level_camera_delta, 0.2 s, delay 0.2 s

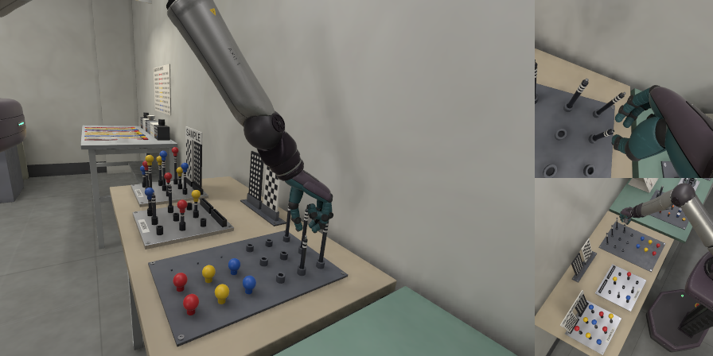R 107 257 546, 0 100 0, 98 0 22, 18, tips 15 31 124, 24 64 125, 6 64 125, -10 40 66, -22 39 60. Base. Camera 1208, 2 27 96, 100 -8 0

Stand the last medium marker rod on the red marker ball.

R499532501500500500501t500500500i500500500m500501500r500500500l500500500 B500500500
